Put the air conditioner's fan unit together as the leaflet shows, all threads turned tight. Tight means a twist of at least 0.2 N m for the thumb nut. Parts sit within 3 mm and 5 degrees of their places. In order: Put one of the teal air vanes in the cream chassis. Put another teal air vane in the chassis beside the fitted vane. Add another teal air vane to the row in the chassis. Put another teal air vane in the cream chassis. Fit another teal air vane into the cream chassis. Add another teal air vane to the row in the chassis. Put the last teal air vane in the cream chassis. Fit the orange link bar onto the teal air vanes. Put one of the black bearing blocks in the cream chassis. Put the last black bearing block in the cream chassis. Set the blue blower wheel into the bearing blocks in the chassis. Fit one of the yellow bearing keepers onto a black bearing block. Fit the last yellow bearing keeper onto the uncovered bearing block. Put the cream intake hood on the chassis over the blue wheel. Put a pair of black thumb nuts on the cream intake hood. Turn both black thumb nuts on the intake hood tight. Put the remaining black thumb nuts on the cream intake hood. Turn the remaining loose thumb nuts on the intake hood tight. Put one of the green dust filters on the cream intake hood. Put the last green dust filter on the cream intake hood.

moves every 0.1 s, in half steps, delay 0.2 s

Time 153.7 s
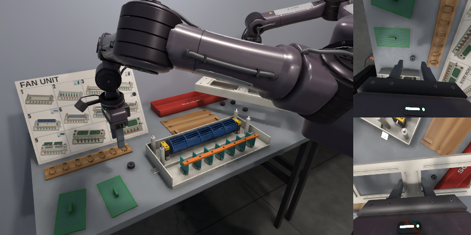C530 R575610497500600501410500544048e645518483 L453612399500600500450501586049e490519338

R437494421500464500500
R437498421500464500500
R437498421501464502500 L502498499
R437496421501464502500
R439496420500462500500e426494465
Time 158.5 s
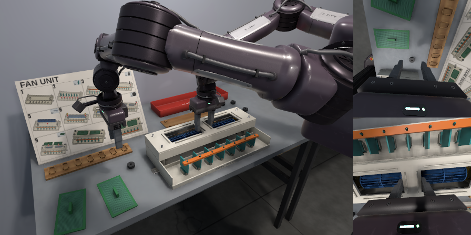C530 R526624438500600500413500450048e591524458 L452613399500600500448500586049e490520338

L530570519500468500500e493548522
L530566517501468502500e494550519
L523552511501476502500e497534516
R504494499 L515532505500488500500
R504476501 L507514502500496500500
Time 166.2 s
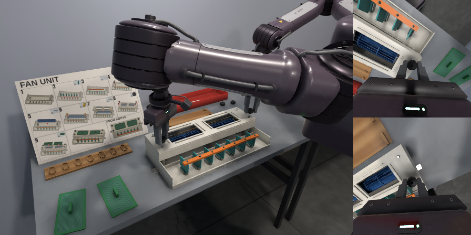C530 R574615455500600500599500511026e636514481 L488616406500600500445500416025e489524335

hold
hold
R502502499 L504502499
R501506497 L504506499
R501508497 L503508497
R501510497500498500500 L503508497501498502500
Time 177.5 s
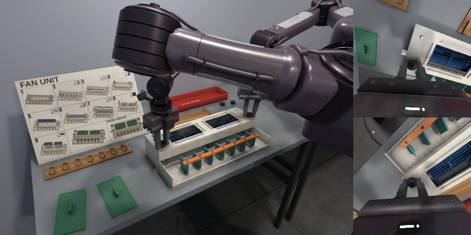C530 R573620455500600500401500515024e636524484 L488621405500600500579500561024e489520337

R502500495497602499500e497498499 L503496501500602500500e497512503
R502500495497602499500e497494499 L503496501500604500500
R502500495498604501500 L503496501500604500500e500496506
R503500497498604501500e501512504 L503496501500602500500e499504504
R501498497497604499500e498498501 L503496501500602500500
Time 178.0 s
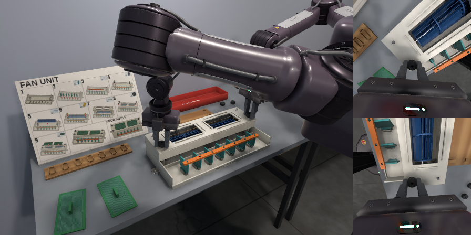C530 R574620455500600500458500591024e636523483 L488621405500600500595500468024e490520338

R501498497498602501500e497498499 L502496499500602500500
R501498497498600501500 L502496499500602500500
R501498497498576501500 L502496499500576500500
R501498497498534501500 L504496499500534500500
hold
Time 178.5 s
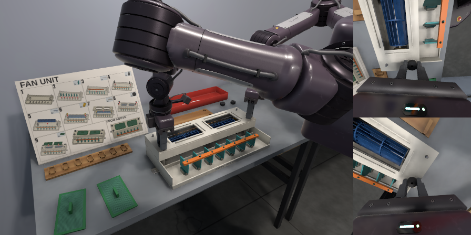C530 R574620455500600500549500587024e636524484 L488621406500600500530500404024e490519338

hold
hold
R501498497498500501510 L504496499500500500510
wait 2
L502496499
hold
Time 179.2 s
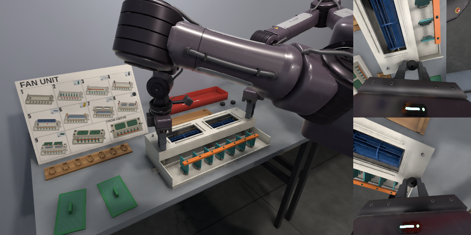C530 R573620455500600500556500583032e636525484 L488620406500600500522500402034e490518338

R503500501500472500500e497492499 L502500499500472500500
R503500501501426502500 L502500499500426500500
R502498499501398502500e497484497 L501498497500398500500
R504498499501392502500 L501498497500392500500
R504500499500390500500e492480495 L502498499501390502500
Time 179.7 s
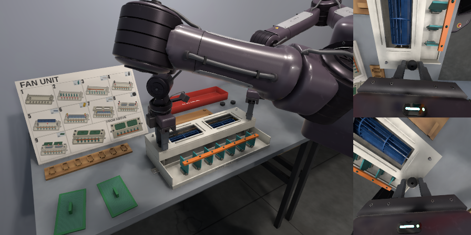C530 R573620455500600499523501597034e636524484 L488620406500600500555500417034e490519338

R502500499500390500500 L503498501501390502500
R500498500501390502500 L502498499500390500500
R502498499501392502500e493478492 L502500499500390500500e498510505
R502498499500390500500 L504498499500392500500
R502498499500390500500 L504498499500392500500
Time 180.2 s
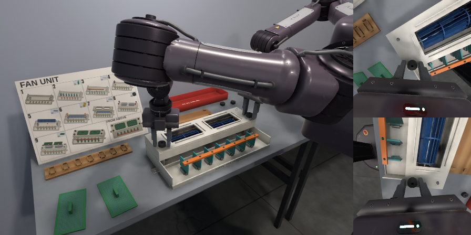C530 R573620455500600499427500568034e635519482 L488620406500600500600500507034e489524336

R502498499501392502500e493480492 L501500497500390500500
R502500499501390502500 L502498499501390502500
R504500499501390502500e490478489 L502498499501392502500e499504504
R504498499500392500500 L504498499500392500500e501492508
R502498499500392500500 L504498499500390500500
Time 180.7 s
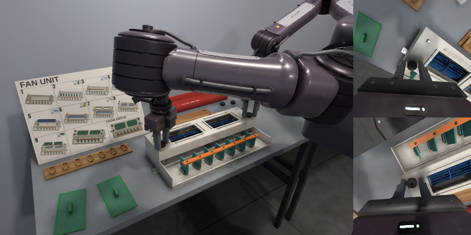C530 R573621455500600499404500471034e633513480 L488620406500600500545500589034e488528335

R502498499499390503500e497498499 L502498499500390500500e501506504
R503500501499390503500 L502498499500390500500e500498506
R503500501501392502500e498504501 L503498501500390500500e501494508
R504498499501390502500e499508503 L504498501500390500500
R504498499500390500500 L502498499500390500500
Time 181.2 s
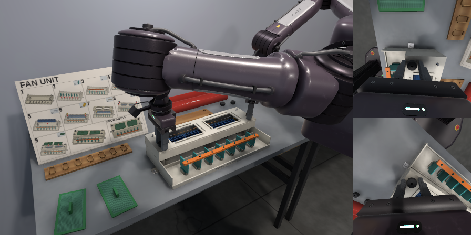C530 R573620455500600499477499403034e631509478 L488620406500600500445500583034e488527335

R502498499500390500500e496502499 L501498497500392500500e500496506
R500498500501390502500 L501498497500392500500
R502500499501392502500e498502501 L503496501500390500500e500504506
R504500499501392502500e499506503 L504500499500390500500e501494508
R504500499500390500500 L504500499500390500500
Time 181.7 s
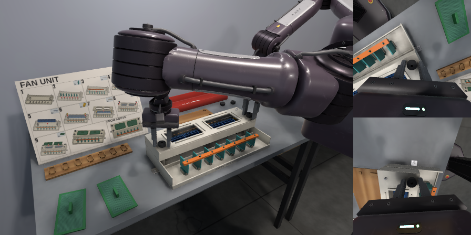C530 R573620455500600500573500432034e631509478 L488620406500600500400500494034e488527335

R502498499500390500500 L502498499500390500500e499504504
R500498500500420500500 L501498497500420500500
R502498499500464500500 L502498499500466500500
L504498499500492500500
R504500501500500500466 L504498501500500500466
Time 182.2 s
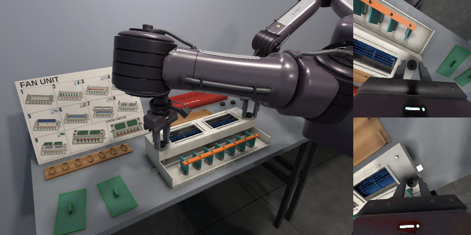C530 R573620455500600499599500513034e630506477 L488620406500600500441500419034e488528335

hold
L502498499
hold
hold
hold
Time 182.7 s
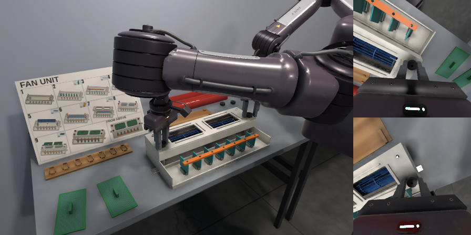C530 R574620455500600499599500514027e630506477 L488620406500600500442500419024e488528335

hold
R504498499500530500500 L502498499500528500500
R504498499500574500500 L502498499500574500500
R504498499500602500500 L502498499500602500500e502490510
R504498499500610500500 L502498499500608500500
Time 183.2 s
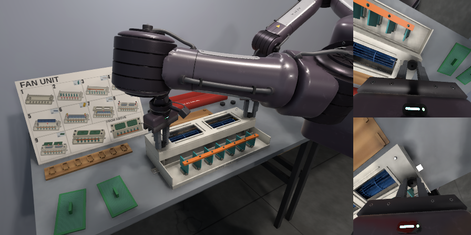C530 R573620455500600499600500497024e630507477 L488620406500600500429500429024e488528336

R504498499500610500500 L502498499500608500500e503482508
R504498499499610498500e505520509 L502498499500610500500
R504498499499610498500 L502498499500610500500
R504498499499610498500 L502498499500610500500
R506498498499612498500e505520507 L502498499500610500500e500486513
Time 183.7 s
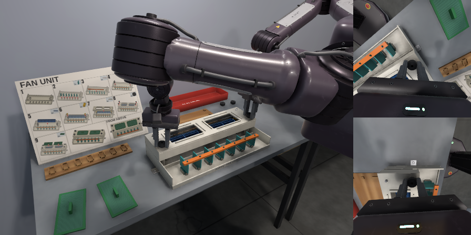C530 R573620455500600500549500413024e633513480 L488620406499600500403499525024e489524336

R506498498499610498500 L502498499500608500500
R505498496497610499500 L502498499500610500500
R505498496497610499500 L502498499500610500500
R505498496497610499500e501516504 L502498499500610500500
R505498496497612499500 L502498499500610500500e500498506
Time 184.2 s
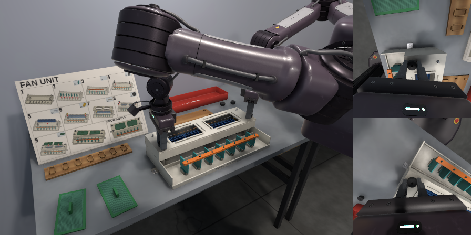C530 R573620455499600500449500414024e635519482 L488620406500600500473500596024e489521337

R505498496497612499500 L502498499500610500500e497512503
R505498496497610499500 L502498499500610500500
R504498494497610499500e501510502 L502498499500608500500e499502509
R502498495497610499500e498498501 L502498499500608500500
R502498495497610499500 L502498499500610500500e501498508
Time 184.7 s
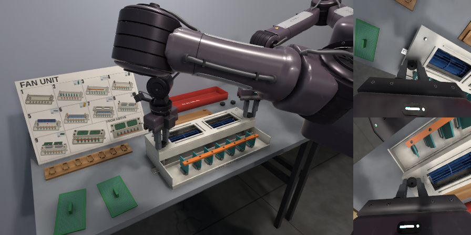C530 R573621455500600500400500502024e636524484 L488620406500600500570500571024e489520338

R502498495498610501500e500500500 L502498499500610500500
R502498495498610501500e499492498 L502498499500610500500e498506507
R502498495498610501500 L502498499500610500500
R503498497498610501500e503510503 L502498499500610500500e499506503
R501498497498610501500e500496500 L502498499500610500500
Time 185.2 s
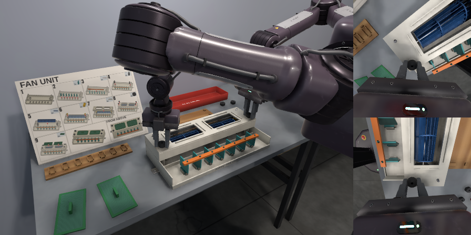C530 R574621455500600500452500587024e635523483 L488620406499600500597501475024e490520338

R501496497498610501500e500498500 L502496499500610500500
R501496497498610501500 L502496499500608500500
R501496497498582501500 L502496499500580500500
R501496497498536501500 L502496499500536500500
hold
